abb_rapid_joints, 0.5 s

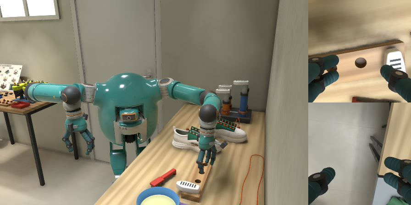R joints 121 72 -80 91 107 -95 -21, 541 -237 205, 0 1 -100, 39 92 1, 64, tips 0 -41 146, 12 40 147, -12 40 147. L joints 102 56 -61 61 -94 98 -20, 638 275 119, -1 0 -100, 67 -74 0, 54, tips 0 36 145, 12 -35 146, -12 -35 147. Torso joints 405. Base. Camera 1484 -70 710, -93 15 -32, 17 99 -3
T_ROB_R: MoveAbsJ [120.7,71.5,-80.0,90.8,106.6,-94.6,-20.7], vmax, fine, tool0;
T_ROB_R: g_MoveTo 64.1;
T_ROB_R: Set_thumb [0.0,-41.2,145.7];
T_ROB_R: Set_index [11.5,40.1,147.0];
T_ROB_R: Set_middle [-11.5,39.9,146.8];
T_ROB_L: MoveAbsJ [102.4,55.9,-61.1,61.4,-93.5,98.4,-19.6], vmax, fine, tool0;
T_ROB_L: g_MoveTo 54.3;
T_ROB_L: Set_thumb [0.0,36.2,145.5];
T_ROB_L: Set_index [11.5,-35.0,146.5];
T_ROB_L: Set_middle [-11.5,-35.4,146.6];
Set_torso [405.1];
Set_base [0.0,0.0,0.0];

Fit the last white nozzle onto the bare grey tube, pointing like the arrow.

T_ROB_R: g_MoveTo 64.7;
T_ROB_R: Set_thumb [0.0,-41.5,145.7];
T_ROB_R: Set_index [11.5,40.5,147.0];
T_ROB_R: Set_middle [-11.5,40.2,146.8];
T_ROB_L: MoveAbsJ [104.9,43.2,-63.1,48.8,-96.4,95.2,-5.1], vmax, fine, tool0;
T_ROB_L: g_MoveTo 54.8;
T_ROB_L: Set_thumb [0.0,35.6,145.5];
T_ROB_L: Set_index [11.5,-35.3,146.5];
T_ROB_L: Set_middle [-11.5,-35.9,146.7];
Set_base [0.0,0.1,0.0];
